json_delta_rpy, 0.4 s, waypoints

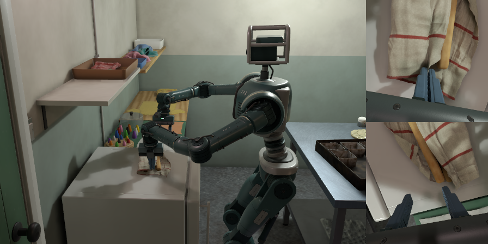R 525 -85 87, 0 17 -98, 100 0 0, 56. L 536 160 34, 1 -21 -98, -100 -10 1, 2. Base. Camera 203 1672 773, 12 -94 -32, -99 -12 0

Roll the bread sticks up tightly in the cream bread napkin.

{"right": {"position": {"x": 0.0, "y": -0.2, "z": -0.1}, "rotation": {"roll": 0.3, "pitch": -0.4, "yaw": 0.0}}, "left": {"position": {"x": 12.6, "y": 6.7, "z": 20.9}, "rotation": {"roll": -0.5, "pitch": -0.2, "yaw": 0.1}, "grip": 0.04}}
